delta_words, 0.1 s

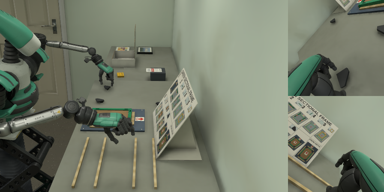R -65 596 956, 47 88 4, 88 -47 7, 35, tips 15 12 124, 15 81 125, 7 43 74, -10 40 66, -22 39 59. L -228 725 1799, 0 100 0, -93 0 36, 38, tips 15 -11 124, 15 -83 126, 6 -44 74, -10 -41 66, -21 -39 60. Base. Camera 760, 1 41 91, 100 -2 0

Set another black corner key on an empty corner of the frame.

R left 1 away 1 close 1t500500500i500500500m500500500r500500500l500501500 L down 11 tipaway 0 open 1t500500500i500500500m500500500r500500499l500500500 B500500500
